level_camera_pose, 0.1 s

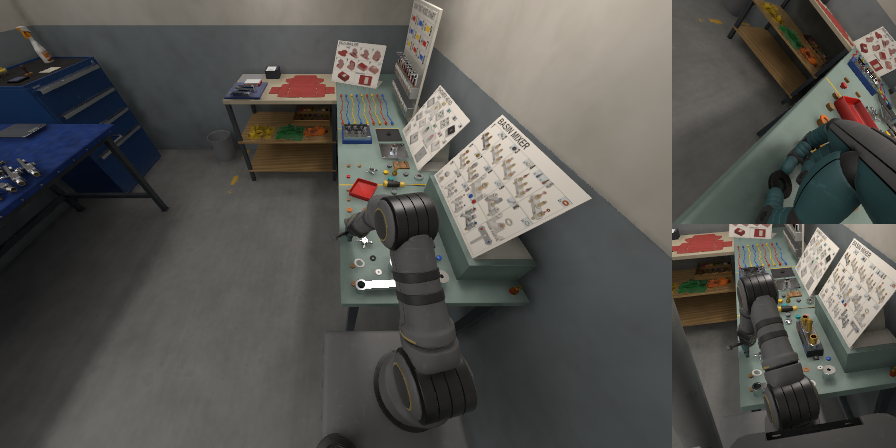R 50 718 544, 0 100 0, -10 0 99, 9, tips 15 23 90, 15 53 92, 5 37 58. Base. Head 0 50. Camera 1516, 0 77 64, 100 0 0
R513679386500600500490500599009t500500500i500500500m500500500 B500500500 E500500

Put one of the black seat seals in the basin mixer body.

R512677386500600500490500599000t500502499i501496499m500500497
